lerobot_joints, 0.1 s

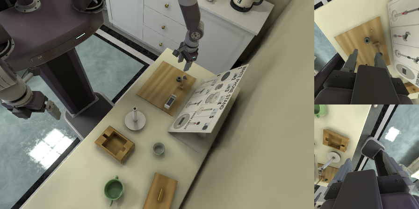R joints 6 9 28 131 1 12 38, 300 -212 1094, 1 0 -100, -71 -70 -1, 94. L joints 34 53 29 69 1 30 35, 435 440 954, -1 -1 -100, 94 -35 0, 52. Torso joints 887. Base. Camera 715 -154 1694, -25 38 -89, 72 69 9
{"right_j1.pos": 6.1, "right_j2.pos": 8.7, "right_j3.pos": 27.5, "right_j4.pos": 131.4, "right_j5.pos": 0.9, "right_j6.pos": 11.8, "right_j7.pos": 38.3, "right_grip.pos": 100, "left_j1.pos": 34.1, "left_j2.pos": 52.6, "left_j3.pos": 28.7, "left_j4.pos": 69.2, "left_j5.pos": 0.9, "left_j6.pos": 30.1, "left_j7.pos": 34.6, "left_grip.pos": 55, "t1.pos": 887.4, "forward.pos": 0.0, "left.pos": 0.0, "turn_left.pos": 0.0}

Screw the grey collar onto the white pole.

{"right_j1.pos": 6.0, "right_j2.pos": 8.8, "right_j3.pos": 27.5, "right_j4.pos": 131.4, "right_j5.pos": 0.7, "right_j6.pos": 11.9, "right_j7.pos": 38.6, "right_grip.pos": 100, "left_j1.pos": 34.4, "left_j2.pos": 60.5, "left_j3.pos": 28.4, "left_j4.pos": 63.8, "left_j5.pos": 0.0, "left_j6.pos": 27.2, "left_j7.pos": 59.1, "left_grip.pos": 55, "t1.pos": 887.3, "forward.pos": 0.0, "left.pos": 0.0, "turn_left.pos": 0.0}
